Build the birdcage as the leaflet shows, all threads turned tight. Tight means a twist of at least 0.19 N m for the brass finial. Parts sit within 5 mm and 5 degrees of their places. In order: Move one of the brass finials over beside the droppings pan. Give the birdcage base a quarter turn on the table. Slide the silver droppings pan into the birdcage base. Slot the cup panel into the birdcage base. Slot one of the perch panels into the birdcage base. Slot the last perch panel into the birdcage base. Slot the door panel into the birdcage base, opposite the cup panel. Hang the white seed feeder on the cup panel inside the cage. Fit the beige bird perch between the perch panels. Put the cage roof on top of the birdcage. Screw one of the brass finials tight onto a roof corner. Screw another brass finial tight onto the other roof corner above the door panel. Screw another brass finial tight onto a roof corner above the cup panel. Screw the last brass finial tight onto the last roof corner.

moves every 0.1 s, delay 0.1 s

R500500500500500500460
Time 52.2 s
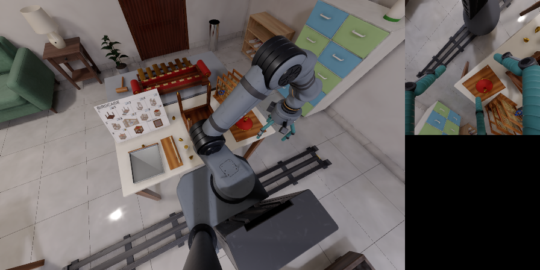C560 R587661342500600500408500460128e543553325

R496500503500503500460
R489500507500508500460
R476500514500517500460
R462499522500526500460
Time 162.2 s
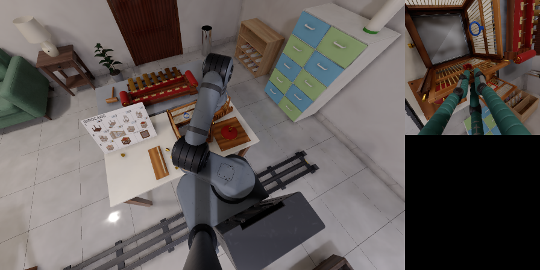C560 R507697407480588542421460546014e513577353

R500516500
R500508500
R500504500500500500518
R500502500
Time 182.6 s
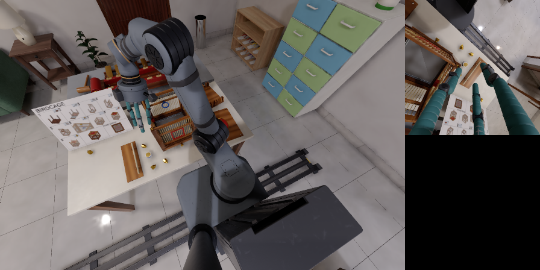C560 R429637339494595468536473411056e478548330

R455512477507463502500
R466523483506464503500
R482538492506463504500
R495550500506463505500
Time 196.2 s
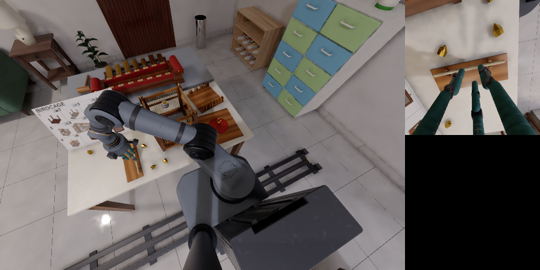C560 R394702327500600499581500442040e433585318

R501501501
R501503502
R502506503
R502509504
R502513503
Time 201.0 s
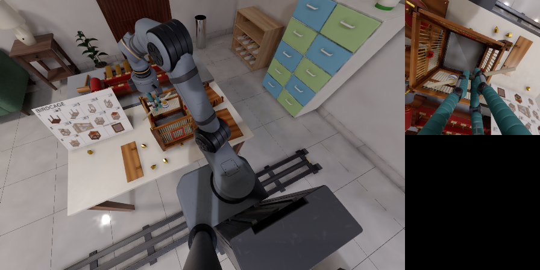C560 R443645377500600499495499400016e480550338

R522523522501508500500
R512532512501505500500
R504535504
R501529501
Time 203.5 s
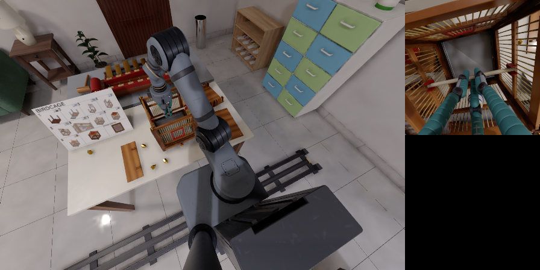C560 R449672383499600499445499417016e477559350

R502501501
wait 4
R500501500
R500500500
R500500500500500500514
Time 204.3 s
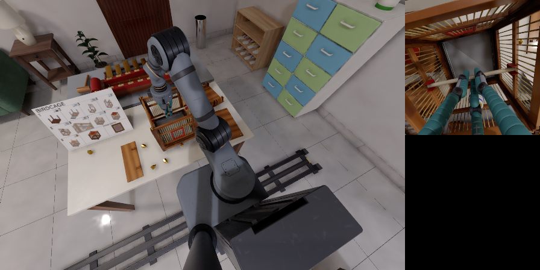C560 R450672384499600499445499417016e478559350

hold
hold
hold
hold
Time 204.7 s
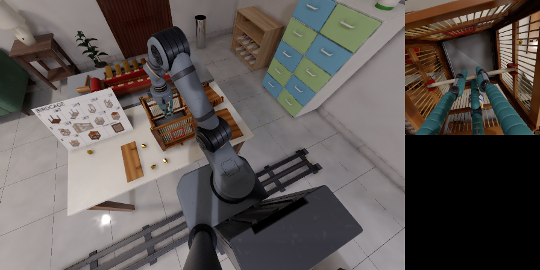C560 R450672383499600499445499417030e478558350

hold
hold
hold
R499496500
R499489500
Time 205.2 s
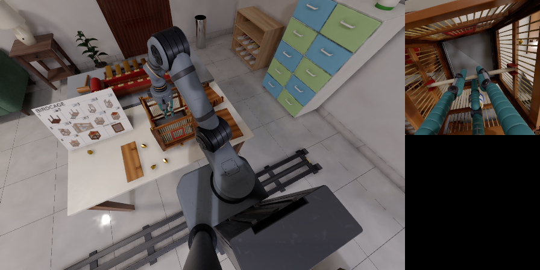C560 R450672383499600499445499417030e478558350

R500479500
R501471500500500500520
R501462500500501500500
R504457500500503500500
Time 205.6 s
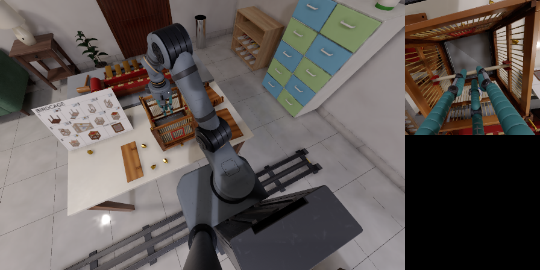C560 R450663383499600500445499417031e480555347

R514460502500509500500
R528466503499517500500
R543475505499527499500
R554482506499534499500
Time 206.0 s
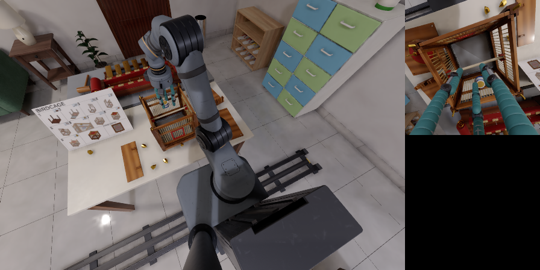C560 R456646384498600500434499425050e489548341

R558487505499537499500
R558490505499537499500
R554500505500537499500
R551512505500538499500
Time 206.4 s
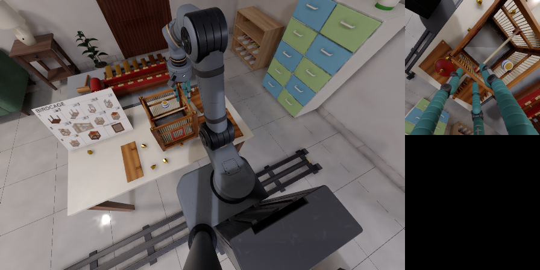C560 R479640386498600500405498469050e503544337

R546526504499538499500
R543537504499537499500
R540543504500537499500
R539546503500537499500
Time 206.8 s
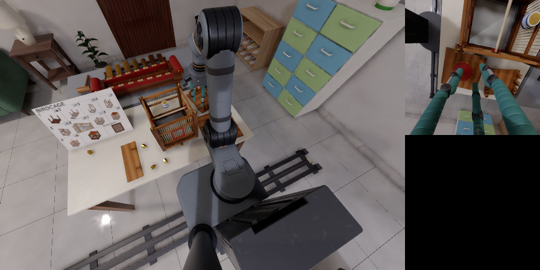C560 R500650388499600500403499525050e510544340

R539546503500537499500
R539546503500537499500
R538544503500535499500
R534541503501532499500
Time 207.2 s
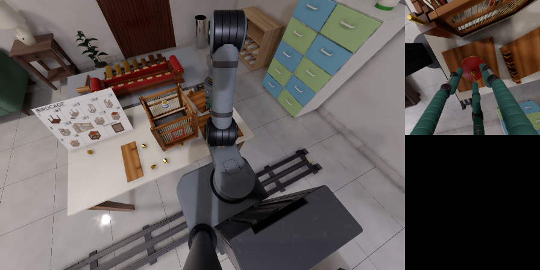C560 R517670389499600499431500573050e517550353

R525530502501524499500
R515518502501515499500
R507509501501507499500
hold
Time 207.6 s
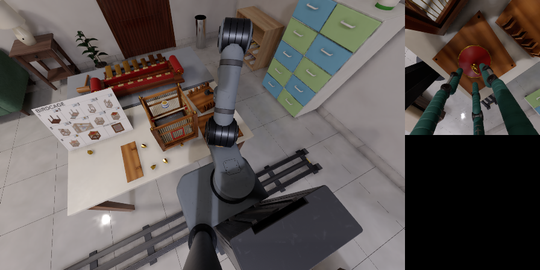C560 R528683389499600499463500593050e524557362

hold
R500499501500500500500
hold
hold
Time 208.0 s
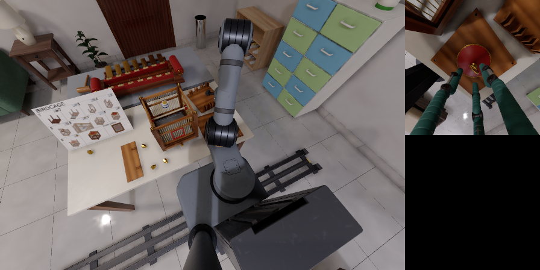C560 R529684389500600500465500593050e524558363

R500505500
R500512501
R501522502500499500500
R502530502
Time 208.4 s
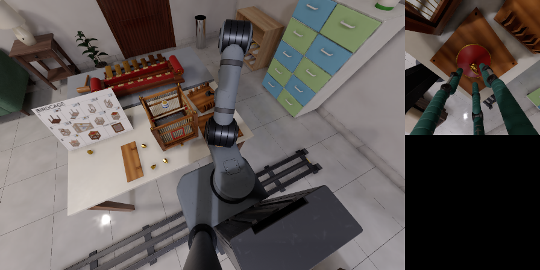C560 R529686390500600500465500594050e524560365

R502533502
R502531501
R501526500
R500520500
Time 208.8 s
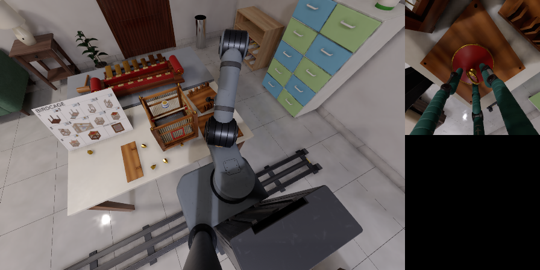C560 R530700390499600499464501593050e526570373

R500513500
R500508500
hold
hold
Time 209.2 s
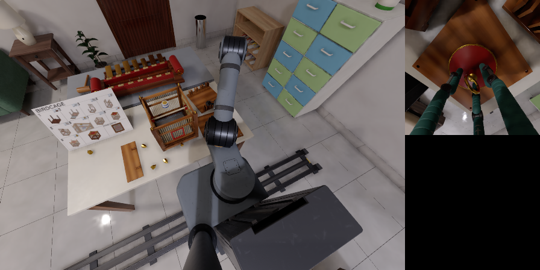C560 R530706391500600499464500593050e527575377

hold
R500500500500499500460
R500500500500499500460
R500500500500500500460
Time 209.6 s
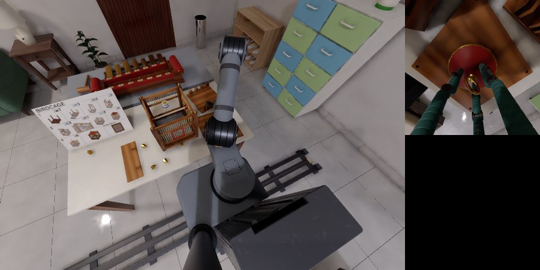C560 R530706391500600500463500593045e527576377

R500500500500500500460
R500500500500500500466
R500500500
hold
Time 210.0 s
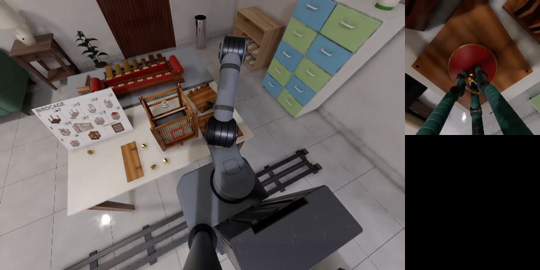C560 R530706391499600500463500593023e527576377

hold
hold
hold
hold
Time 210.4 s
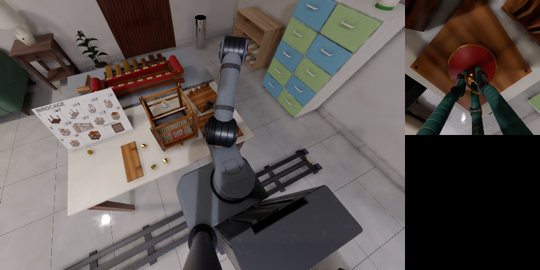C560 R530706391499600501463498593022e527575377

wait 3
R500501498
hold
hold
R499497498
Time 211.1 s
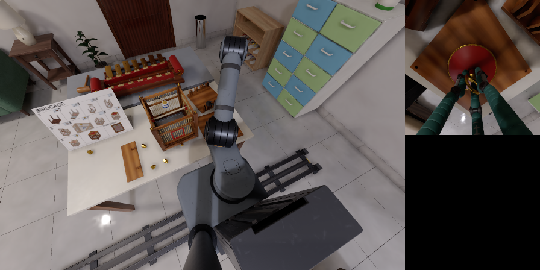C560 R530706391499600502463498593021e527575377

R499491498
R499481499
R500470501
R500456501
